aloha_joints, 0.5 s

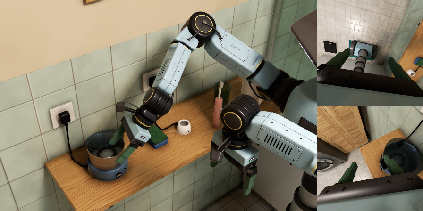R joints -38 134 26 103 -104 43 -107, 566 -382 178, 63 -19 -76, -27 -96 2, 78. L joints 115 4 -89 76 -66 99 -106, 420 -43 267, 0 0 -100, 0 -100 0, 110. Torso joints 303. Camera 974 404 1020, -47 -64 -61, -81 59 0
[2.007, 0.065, -1.548, 1.320, -1.159, 1.722, -1.849, 1.00, -0.664, 2.344, 0.447, 1.803, -1.807, 0.758, -1.862, 0.71, 0.303]

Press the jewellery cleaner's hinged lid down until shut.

[2.007, 0.065, -1.548, 1.320, -1.158, 1.723, -1.849, 1.00, -0.784, 2.342, 0.482, 1.831, -1.974, 0.748, -1.701, 0.71, 0.303]
